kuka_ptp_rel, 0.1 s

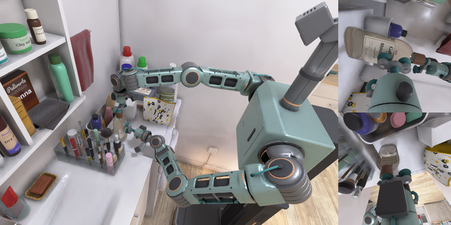R joints 100 -14 15 28 38 -68 -15, 720 -98 1058, 1 -1 -100, -8 -100 1, 0. L joints 47 4 89 66 -52 33 -45, 677 -59 973, 98 -22 -1, 1 0 100, 40. Torso joints 788. Camera 385 598 1736, 9 -75 -66, -97 -23 13

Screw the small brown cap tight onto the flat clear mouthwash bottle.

R: PTP_REL {A1 1.97, A2 -0.08, A3 2.18, A4 1.24, A5 4.54, A6 0.39, A7 3.92}
L: PTP_REL {A1 0.95, A2 0.92, A3 0.41, A4 3.14, A5 -0.05, A6 1.90, A7 -1.60}
SET_torso({t1 -15.0})
